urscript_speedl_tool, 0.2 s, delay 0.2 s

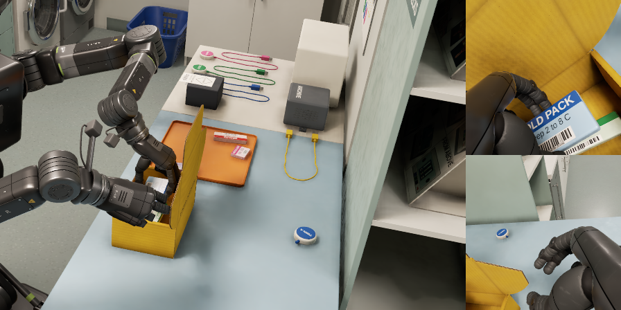R -79 749 1025, 22 67 71, 95 0 -30, 30, tips 15 24 124, 23 69 125, 7 70 125, -10 40 66, -21 39 59. L -78 882 1259, 2 100 0, -99 2 16, 51, tips 16 -7 124, 24 -73 125, 7 -73 125, -10 -43 56, -22 -41 51. Base. Camera 1853, 6 52 85, 99 -12 0

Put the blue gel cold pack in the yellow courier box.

speedl(in_tool([0.001, 0.001, 0.002, 0.00, 0.00, 0.00]), a=5) # right
rq_move(176) # right
set_thumb([0.000, 0.000, 0.000]) # right
set_index([0.000, 0.000, 0.000]) # right
set_middle([0.000, 0.000, 0.000]) # right
set_ring([0.000, 0.000, 0.000]) # right
set_little([0.000, 0.000, 0.000]) # right
speedl(in_tool([-0.001, 0.004, 0.118, 0.00, 0.00, 0.00]), a=5) # left
rq_move(160) # left
set_thumb([0.000, 0.000, 0.000]) # left
set_index([0.000, 0.000, 0.000]) # left
set_middle([0.000, 0.000, 0.000]) # left
set_ring([0.000, 0.000, 0.000]) # left
set_little([0.000, 0.000, 0.000]) # left
set_base([0.000, 0.000, 0.00])
